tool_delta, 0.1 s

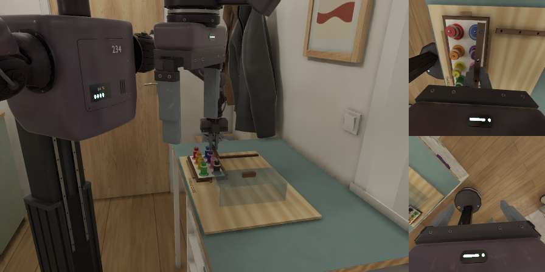R -13 109 368, 0 100 0, -40 0 -92, 110. L 43 448 1124, 0 100 0, 99 0 15, 13. Base. Camera 559, 0 34 94, 100 -1 0

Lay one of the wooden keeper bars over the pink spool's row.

R500500500500500500500 L499495500500500494487 B500500500
